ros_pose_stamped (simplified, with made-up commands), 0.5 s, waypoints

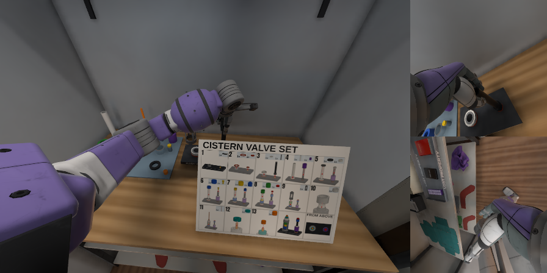R 140 -107 677, 11 99 -12, 17 -14 -97, 96, tips 15 -12 123, 21 106 124, 4 106 125, -13 107 122. L 613 266 992, 1 0 -100, -81 -58 -1, 16, tips 15 -28 125, 24 -59 126, 6 -59 126, -10 -40 66. Base. Head 35 37. Camera 154 50 1337, 65 45 -61, 57 -82 0
right_pose: {position: {x: 0.1399, y: -0.1073, z: 0.6766}, orientation: {x: -0.749, y: -0.030, z: -0.098, w: 0.654}}
right_gripper: {position: 0.0960}
right_thumb: {thumb_x: 0.0150, thumb_y: -0.0121, thumb_z: 0.1231}
right_index: {index_x: 0.0211, index_y: 0.1057, index_z: 0.1242}
right_middle: {middle_x: 0.0040, middle_y: 0.1064, middle_z: 0.1253}
right_ring: {ring_x: -0.0125, ring_y: 0.1067, ring_z: 0.1216}
left_pose: {position: {x: 0.6127, y: 0.2661, z: 0.9920}, orientation: {x: -0.890, y: 0.457, z: -0.002, w: 0.003}}
left_gripper: {position: 0.0158}
left_thumb: {thumb_x: 0.0152, thumb_y: -0.0281, thumb_z: 0.1247}
left_index: {index_x: 0.0238, index_y: -0.0591, index_z: 0.1257}
left_middle: {middle_x: 0.0064, middle_y: -0.0588, middle_z: 0.1265}
left_ring: {ring_x: -0.0098, ring_y: -0.0401, ring_z: 0.0659}
base: {forward: 0.0000, left: 0.0000, turn_left: 0.000}
head: {pan: 0.610, tilt: 0.653}

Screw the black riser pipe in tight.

right_pose: {position: {x: 0.1401, y: -0.1072, z: 0.6766}, orientation: {x: -0.749, y: -0.030, z: -0.098, w: 0.654}}
right_thumb: {thumb_x: 0.0149, thumb_y: -0.0120, thumb_z: 0.1231}
right_index: {index_x: 0.0211, index_y: 0.1056, index_z: 0.1243}
right_middle: {middle_x: 0.0039, middle_y: 0.1063, middle_z: 0.1253}
right_ring: {ring_x: -0.0126, ring_y: 0.1067, ring_z: 0.1216}
left_pose: {position: {x: 0.6118, y: 0.2656, z: 0.9916}, orientation: {x: -0.738, y: 0.675, z: 0.001, w: 0.004}}
left_gripper: {position: 0.0000}
left_thumb: {thumb_x: 0.0174, thumb_y: -0.0554, thumb_z: 0.1147}
left_index: {index_x: 0.0218, index_y: -0.0480, index_z: 0.1207}
left_middle: {middle_x: 0.0055, middle_y: -0.0459, middle_z: 0.1190}
left_ring: {ring_x: -0.0098, ring_y: -0.0401, ring_z: 0.0619}
base: {forward: 0.0001, left: 0.0000, turn_left: 0.000}
